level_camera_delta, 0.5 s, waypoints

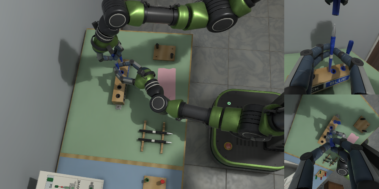R -188 904 481, 5 100 6, 84 -7 54, 1, tips 0 -11 145, 12 11 147, -12 4 145. L -184 1014 484, -89 1 45, 45 -1 89, 4, tips 0 11 145, 12 -10 146, -12 -10 146. Base. Camera 1145, -8 94 34, 100 9 0

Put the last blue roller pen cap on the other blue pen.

R501509501501500502499t500505498i500492497m500501499 L501504501500500500496t500485493i500513495m500513494 B500500500
